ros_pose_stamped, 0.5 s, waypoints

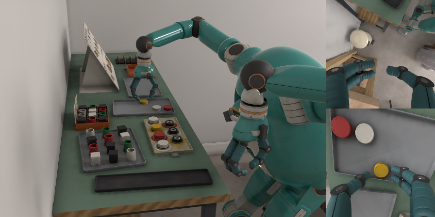R 442 -411 38, 1 0 -100, 98 18 1, 46, tips 0 -32 146, 12 31 146, -12 31 147. L 322 427 169, 0 0 -100, -93 -36 0, 22, tips 0 20 129, 12 -19 131, -12 -19 131. Base. Camera 665 1119 651, -18 -90 -40, -98 19 2
right_pose: {position: {x: 0.4420, y: -0.4110, z: 0.0384}, orientation: {x: 0.640, y: 0.768, z: 0.005, w: 0.002}}
right_gripper: {position: 0.0461}
right_thumb: {thumb_x: 0.0000, thumb_y: -0.0324, thumb_z: 0.1459}
right_index: {index_x: 0.0115, index_y: 0.0308, index_z: 0.1465}
right_middle: {middle_x: -0.0115, middle_y: 0.0308, middle_z: 0.1468}
left_pose: {position: {x: 0.3215, y: 0.4272, z: 0.1694}, orientation: {x: -0.825, y: 0.565, z: 0.002, w: 0.000}}
left_gripper: {position: 0.0225}
left_thumb: {thumb_x: 0.0000, thumb_y: 0.0203, thumb_z: 0.1295}
left_index: {index_x: 0.0115, index_y: -0.0195, index_z: 0.1310}
left_middle: {middle_x: -0.0115, middle_y: -0.0190, middle_z: 0.1311}
base: {forward: 0.0000, left: 0.0000, turn_left: 0.000}

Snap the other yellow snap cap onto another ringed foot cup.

right_pose: {position: {x: 0.4408, y: -0.4087, z: 0.0217}, orientation: {x: 0.640, y: 0.768, z: 0.004, w: 0.003}}
right_gripper: {position: 0.0162}
right_thumb: {thumb_x: 0.0000, thumb_y: -0.0147, thumb_z: 0.1426}
right_index: {index_x: 0.0115, index_y: 0.0172, index_z: 0.1447}
right_middle: {middle_x: -0.0115, middle_y: 0.0164, middle_z: 0.1446}
left_pose: {position: {x: 0.3216, y: 0.4271, z: 0.1696}, orientation: {x: -0.825, y: 0.565, z: 0.002, w: 0.000}}
left_gripper: {position: 0.0226}
left_thumb: {thumb_x: 0.0000, thumb_y: 0.0202, thumb_z: 0.1301}
left_index: {index_x: 0.0115, index_y: -0.0196, index_z: 0.1310}
left_middle: {middle_x: -0.0115, middle_y: -0.0188, middle_z: 0.1311}
base: {forward: 0.0000, left: -0.0002, turn_left: 0.000}
